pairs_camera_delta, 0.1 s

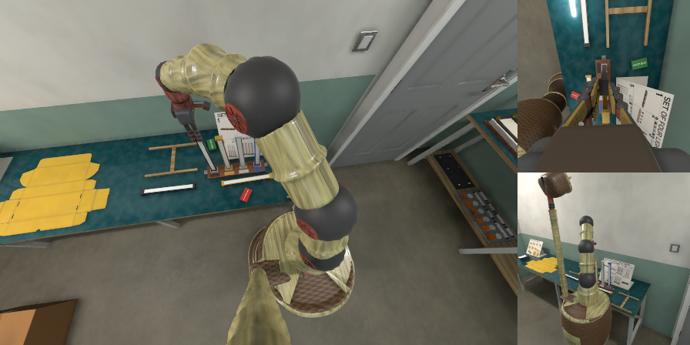R -276 -163 764, -5 44 90, -14 -89 43, 19. Base. Head -9 64. Camera 1721, 0 -43 -90

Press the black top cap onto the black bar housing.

position x=+0 y=+0 z=+0 grip=-10 | base forward=+0 left=+0 turn_left=+0.0
